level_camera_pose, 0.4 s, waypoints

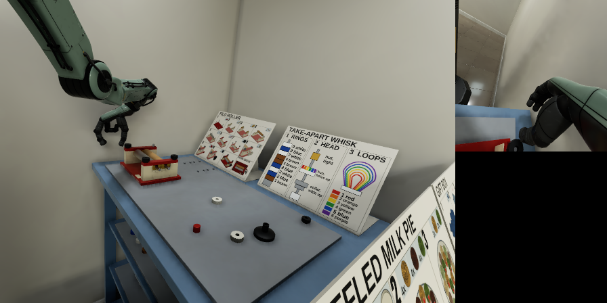R -454 255 926, -1 100 2, -98 -1 -18, 50, tips 20 22 149, 31 91 150, 8 91 150, -13 48 80. Base. Camera 370, 3 25 97, 99 -13 0
R386564481499600502402499482050t500500500i500500500m500500500r500500500 B500500500

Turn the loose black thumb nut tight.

R395564486499600502402499482035t500506500i500492500m500492500
